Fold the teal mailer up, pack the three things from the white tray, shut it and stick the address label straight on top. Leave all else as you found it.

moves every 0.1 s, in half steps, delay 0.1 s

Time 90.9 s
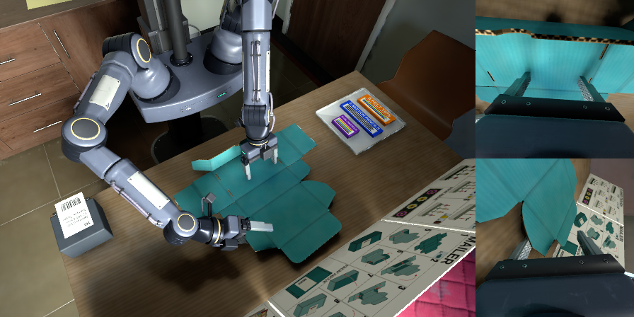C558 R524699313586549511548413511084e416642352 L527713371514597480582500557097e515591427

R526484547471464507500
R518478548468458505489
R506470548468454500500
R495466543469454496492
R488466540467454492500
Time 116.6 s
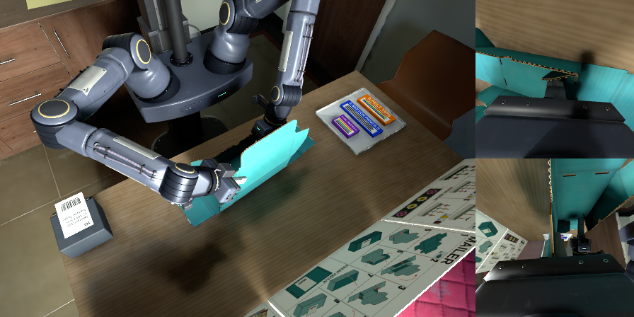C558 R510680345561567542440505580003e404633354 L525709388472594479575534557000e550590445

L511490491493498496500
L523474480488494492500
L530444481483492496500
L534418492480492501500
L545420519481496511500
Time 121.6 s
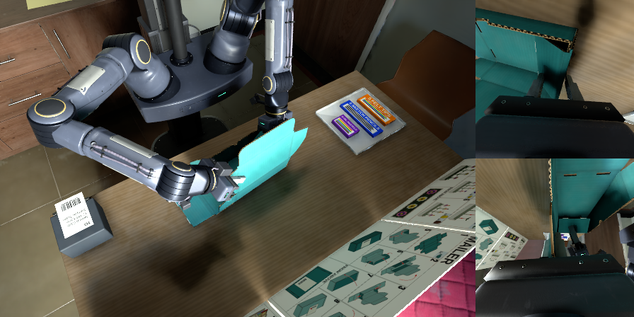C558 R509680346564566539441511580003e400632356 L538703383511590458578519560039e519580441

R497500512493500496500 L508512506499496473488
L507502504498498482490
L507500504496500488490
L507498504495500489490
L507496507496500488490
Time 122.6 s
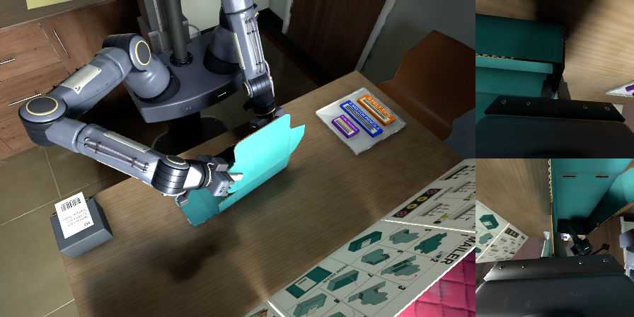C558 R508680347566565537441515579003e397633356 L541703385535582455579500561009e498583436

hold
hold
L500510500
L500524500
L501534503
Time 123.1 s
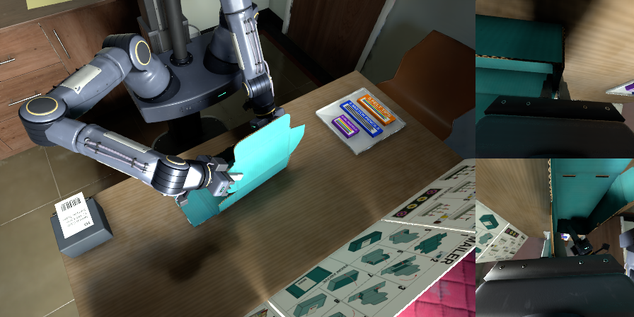C558 R508680347566566536441516579003e398632356 L541704385535582455579500561010e499584434

L499540504
L499538504
L501534503
L501530503
L501526503
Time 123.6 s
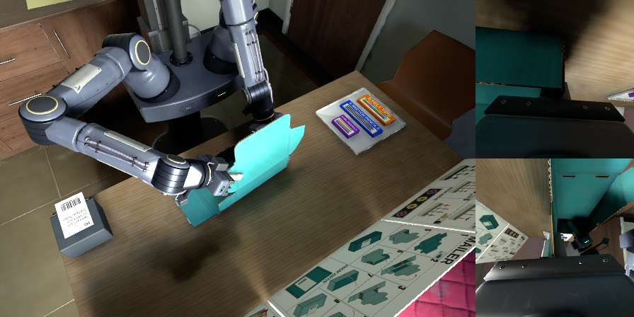C558 R508680348566566536441516579003e398632356 L541710385535582454579500561010e501588430

hold
hold
L502514501
L502506501
L502504501
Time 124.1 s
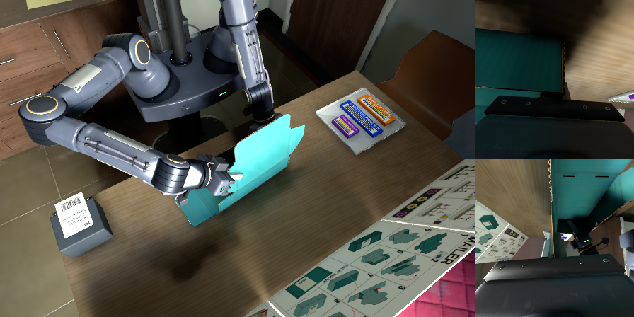C558 R508680347566566537441515579003e398632356 L541710385534583456579500561010e501588430

hold
hold
R501500503497500501537 L502502501497498498495
R502500501501500503500 L503500499497498498495
R506500492512500511500 L503500499497498498495
R504498483521500519500e548510486
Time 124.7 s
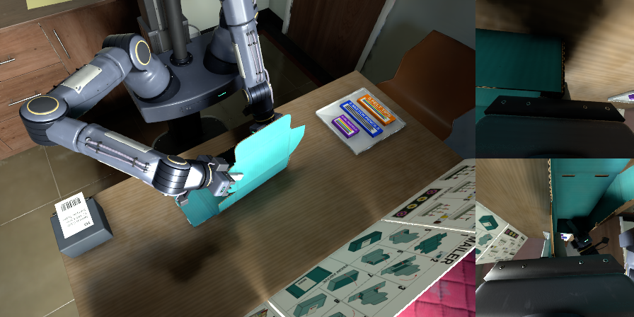C558 R508680347564566540440510580015e400632355 L541710385535582455579500561009e501588430

R485496473514500515500
R462498467506500506500
R460498470
R470498477
R483500489
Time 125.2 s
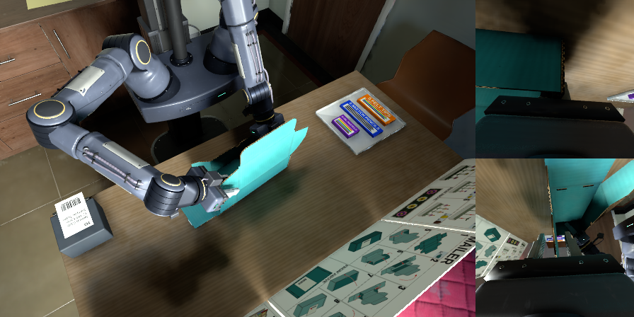C558 R501680339559567545440500580040e401634355 L541710385535582455579500562009e500588430

hold
hold
hold
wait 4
R482496488
R461494471
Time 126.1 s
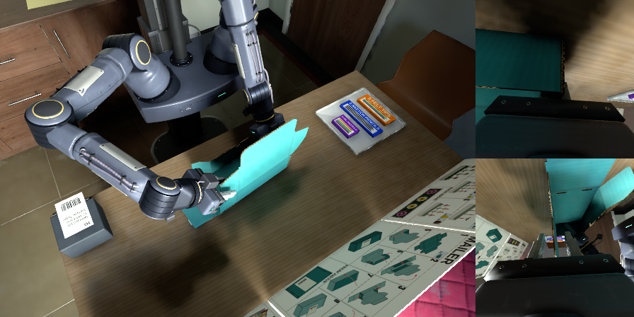C558 R499680337559567545440500580040e400634355 L541710385535582455579500562009e500588430

R442492454
R436496445503504502500
R453516456519526511500
R475540473537548520500
R486552481547560527500e487520501
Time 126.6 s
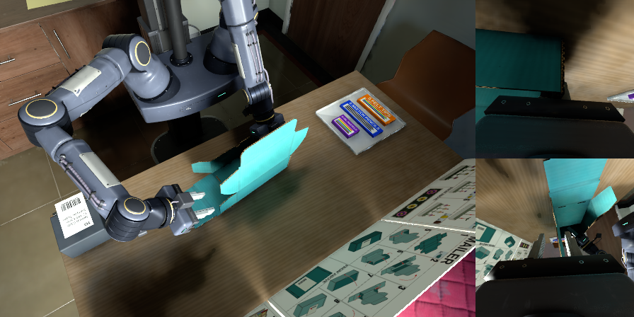C558 R485683325563565543457483589040e395635356 L541710385535582455579500562009e500588430

R491550484547562527460
R501550488549562528500
R512548496550562526500
R522546503551560525500
R527548506551560525500
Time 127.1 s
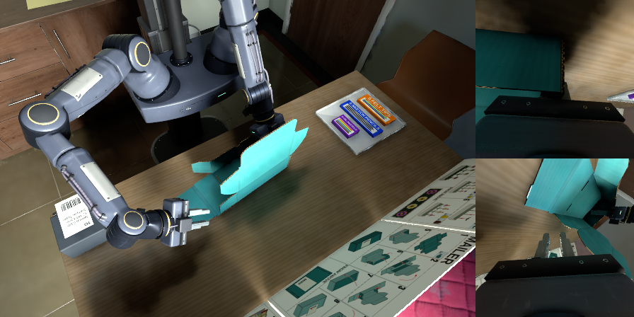C558 R487697322570563535518438576007e394637356 L541710385535582455579500562009e500588430

R530548509551558525500
R533544512548556523500
R541530528530534513500
R547514549509512504500e512502496
R515504563
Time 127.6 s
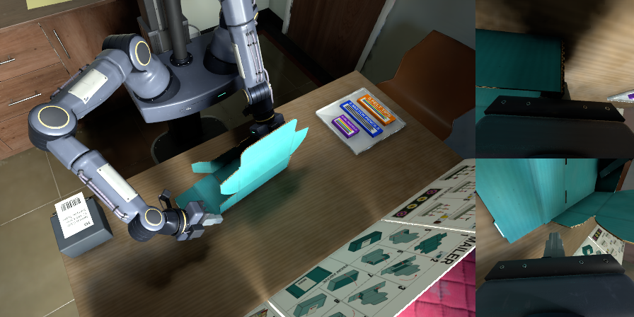C558 R497707328572563529551423539000e398637355 L541710385535582455579500562009e500588430

R476500568496502502500
R470500574491506503500
R489502577486508503500
R512504576482510505500
R532502567480510508500
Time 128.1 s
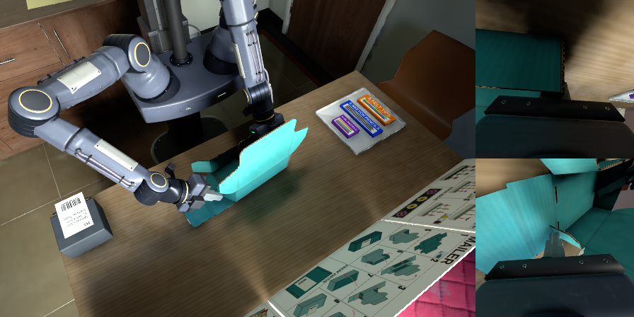C558 R495708347572567517556429542000e391626360 L541710385535582455579500561009e501588430

R553500553481508511500
R566500535483504510500
R561500517490502508500
R547498505494500506500
R526498501
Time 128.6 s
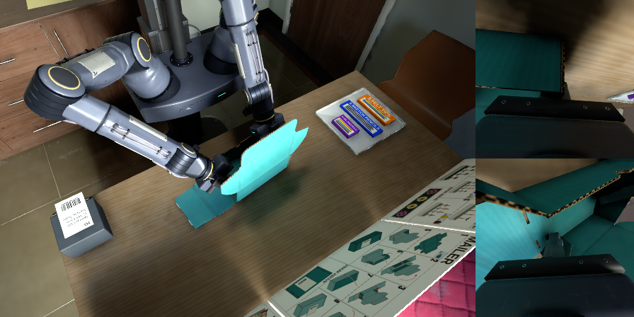C558 R510709355567574506563439548000e413613360 L541710385535582456578500562009e500588430

hold
R502498501
hold
hold
hold
R465492523507496500500
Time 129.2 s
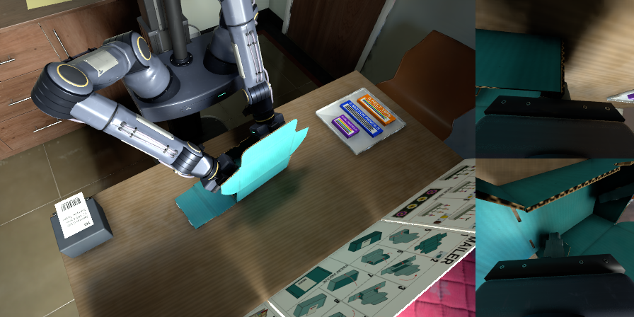C558 R511709355567574506563440549000e415612360 L541710385535582455578500562009e500588430

R431484538517490500500
R407480519518488502500
R400482490514486507500
R397488474514484512500
R394496472514484512500
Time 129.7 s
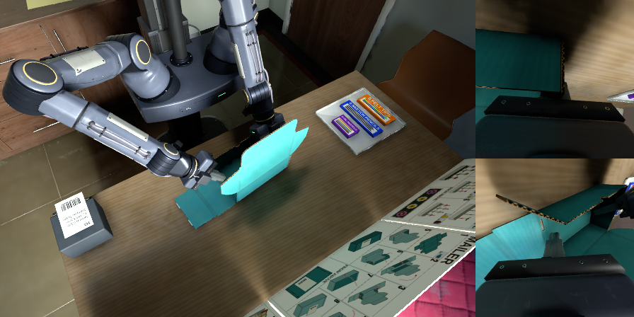C558 R490705358563575521561436547000e392613365 L541710385535582455579500562009e500588430

R396502485513486509500e443510520
R397506505513488509500e448506523
R414512538510488510500e460496524
R429516566509490508500
R466514576
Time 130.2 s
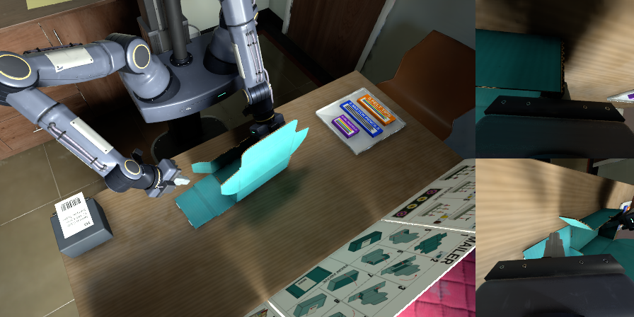C558 R463707360553577537561436547000e380613371 L541710385535582455579500562009e500588430

R496512577502498501500
R528506565
R547502549
R545500516
R534498485
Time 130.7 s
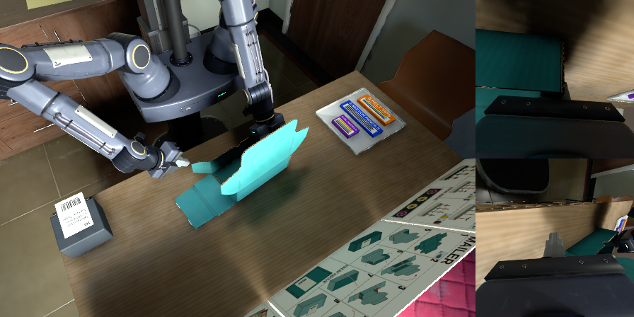C558 R468709376551577539561436546000e384611370 L541710385535582455579500562009e500588430

R526498455499500502500
R523500434498500503500
R532502432494500506500
R542502441492500509500
R557500459487500515500
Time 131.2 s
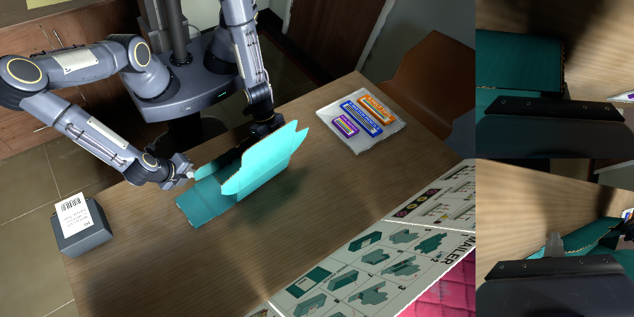C558 R476710361549579537563439548000e394614364 L541710385535582456579500562009e500588430

R565500476484500520500
R568498500483500522500e593470495
R566496520482502519500
R557494541485502514500
R547492551489500512500
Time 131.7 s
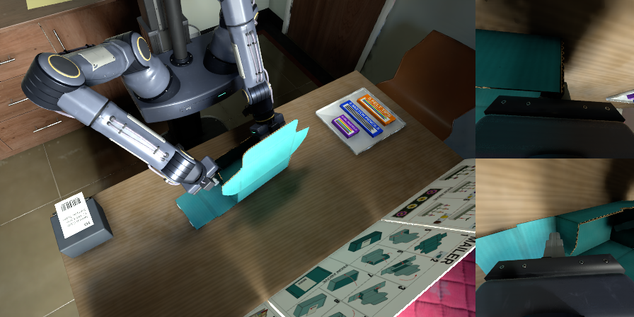C558 R493710359533591525572459555000e418605363 L541710385535582456578500563009e500588430

R533494551493500510500
R517496543496500507500
R505496525
hold
hold
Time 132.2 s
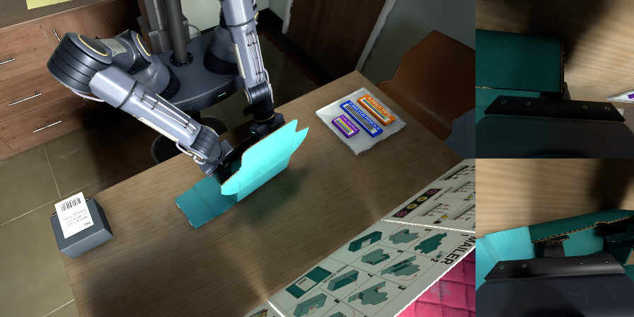C558 R499709369527594520575466557000e427600367 L541710385535582455579500562009e500588430

hold
hold
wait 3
R512490482493502496500
R524472461488504489500
R519440457492504483500
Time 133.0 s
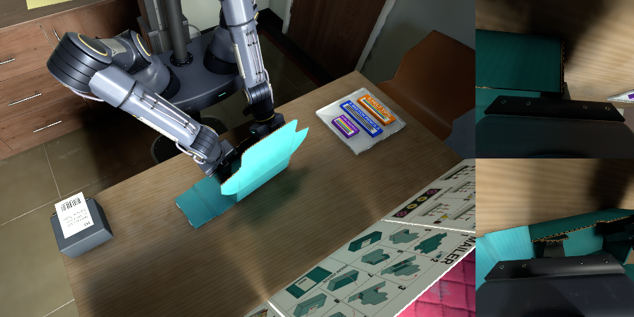C558 R501707366530594517575466557000e426599367 L541710385535582455579500562009e500588430

R502414461499504480500
R471420457507502478500
R446442451516500480500
R428470442520498482500 L501504503497500501500
R422490437521496483500e415556483 L501502503496500502500
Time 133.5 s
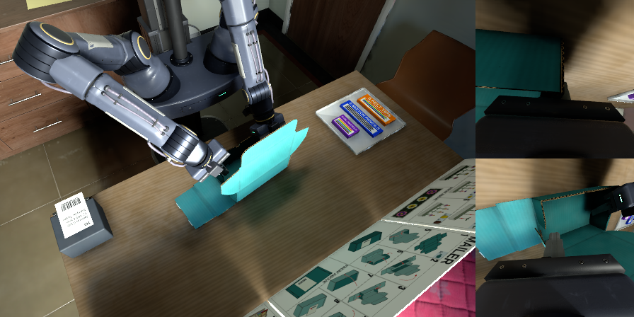C558 R494689353547586521568450553000e403600369 L541710385535582455579500562009e501588430

R420504436520496485500e429564481 L501502503495500504500
R417514434519496486500e444566479 L501502503494500506500
R424528437517494490500e464570475 L501502503494500506500
R431546438513494495500 L501502503495500504500
R436560445512494496500
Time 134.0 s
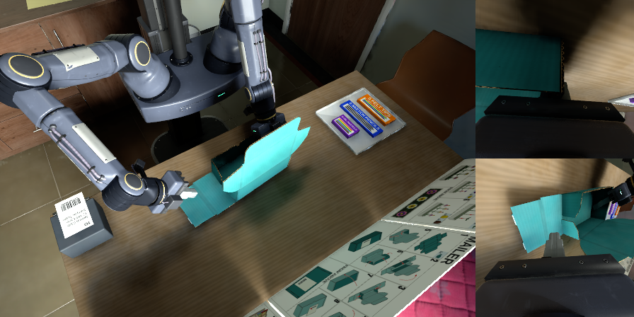C558 R472694335556574537559433546000e390618363 L541710385531582452579506561009e508587431

R447568454511496495500
R469568474507498497500
R493558496503498499500
R514534512501500498500
R523512520
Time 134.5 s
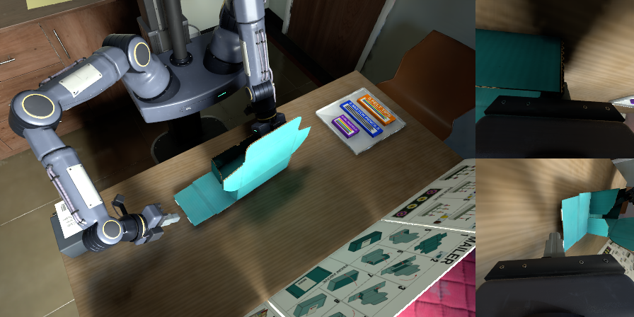C558 R463711327557569544555428542000e391633358 L541710385531582452579506561009e508587431

R526502522
R526498522502500497500
R519486518509500487500
R514472515517500478511
R514460512521500473500 L499502502499500497500
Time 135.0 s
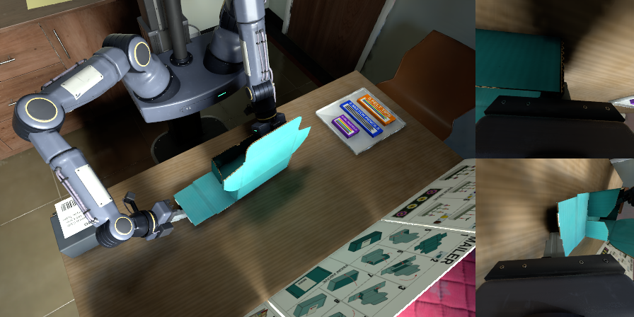C558 R469710332562563547550422539000e390636358 L541710385531582452579507561009e508587431

R519454515521500473540 L499502502501500496500
R528454523517500478538e493524500 L499502502502500494500
R538458533513500485540e494512501 L499504502503500495500
R545464540507500493529e500496500 L499504502503500495500
R549472542501500498522 L499502502502500494500
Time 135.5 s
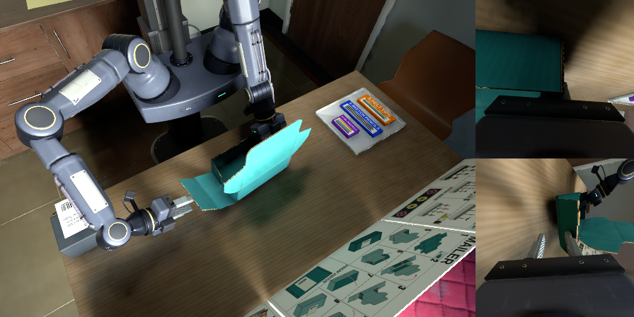C558 R476698338572541556533409525055e388639359 L541710385533583455579502562009e503588430

R551480542
R551482542
R550486544500500500500
R550492544
R546502539494500506500
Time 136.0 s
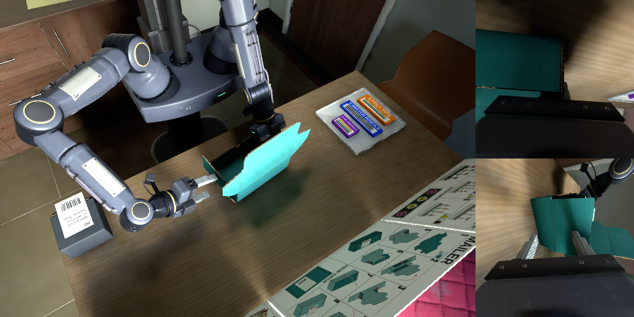C558 R490694349572541556532409525070e392635358 L541710385535582455579500562009e500588430

R538508533489502512503
R534508528482504517500
R529506522475508522500
R522504515473510523500
R512506508471510521494
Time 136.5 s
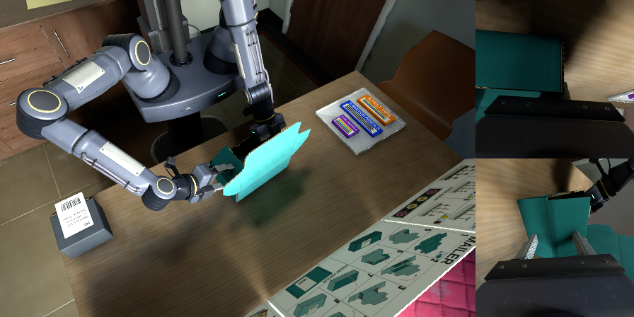C558 R500696355567558545546419536073e399622359 L541710385535582455579500562009e500588430

R508508503471510521500
R508508503471510521491
R506510502469510520500
R506510502468508519496
R504512501469508518500
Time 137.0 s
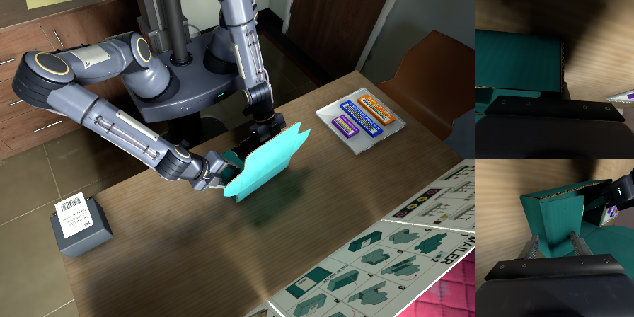C558 R502698355557580520564442550061e411602365 L541710385535583456578500562009e500588430

R504512501469508518495
R503514499469506518500
R504514501470506516492
R502516497468506515500
R501518498467504514490
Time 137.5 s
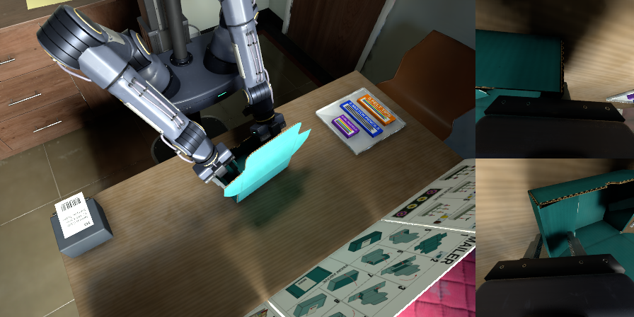C558 R502701355543590491575470558048e433587379 L541710385535583457578500562009e500588430

R498520496466504511490
R497518498467504509490
R494508494474502506490
R496502495482500502490
R493500496486502500490
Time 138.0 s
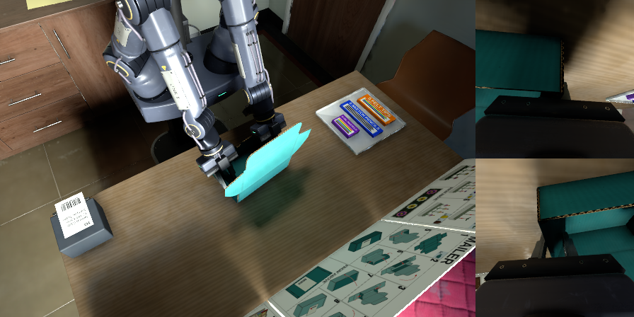C558 R501704353535587465579493561024e461582400 L541710385535583456578500562009e500588430

R493496496487502498490
R493496496488500499490e538510540
R492496494487500501490e537512537
R494494494489502502490e524506528
R496492495494502501490e510502517
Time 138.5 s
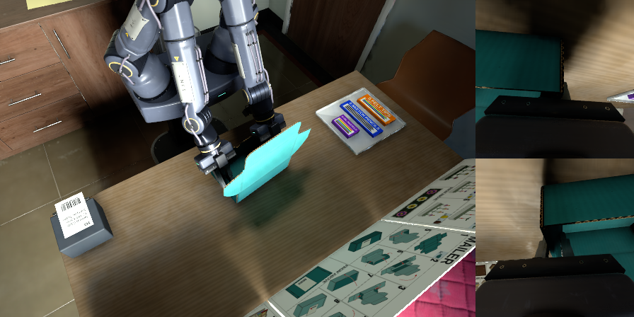C558 R500703352536582456579498562019e468583409 L541710385535582455579501562009e500588430

R496496495498502503491
hold
hold
hold
R498496499
